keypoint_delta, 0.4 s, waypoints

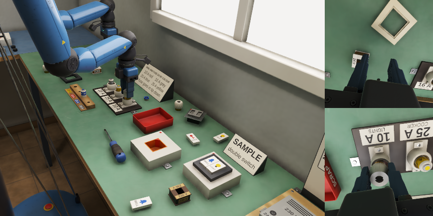R -121 567 1093, 0 100 0, -59 -1 81, 34. L -247 513 1442, 0 100 0, 53 0 -85, 38. Base. Camera 635, 2 50 86, 100 -4 0

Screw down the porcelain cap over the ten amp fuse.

R499499500466501523538501476 L500500500501500500500500500 B500500500
